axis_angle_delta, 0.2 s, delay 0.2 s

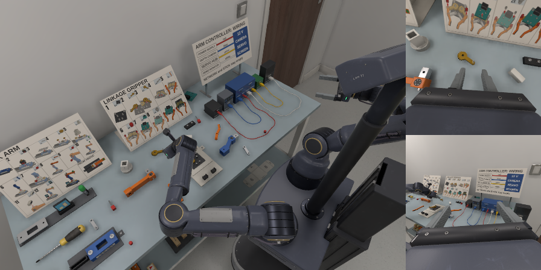R 172 -421 298, 97 24 -7, 24 -97 7, 110. L 647 125 71, 69 -8 -72, -11 -99 0, 38. Base. Camera 37 556 1007, 43 -49 -76, -80 -60 -6

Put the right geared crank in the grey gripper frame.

right position: 0.0 0.0 0.0
left position: 2.3 -0.1 -0.8; rotation: -0.01 -0.15 -0.99 3.0
base: 0.0 0.0 0.0
